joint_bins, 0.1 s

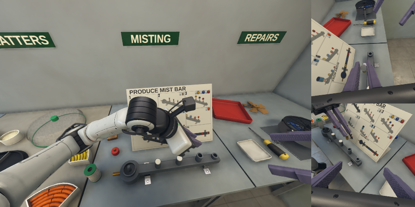R joints 13 56 19 119 100 -95 150, 411 -280 206, 33 65 -69, 89 -46 0, 128. L joints 56 22 -54 130 -130 87 27, 412 -56 174, 41 -58 -71, -84 -55 -3, 19. Torso joints 369. Base. Head 15 36. Camera 155 23 504, 78 21 -59, 26 -96 0

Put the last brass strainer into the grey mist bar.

128 128 128 128 128 128 128 255 127 122 123 124 121 127 132 33 128 128 128 128 128 128
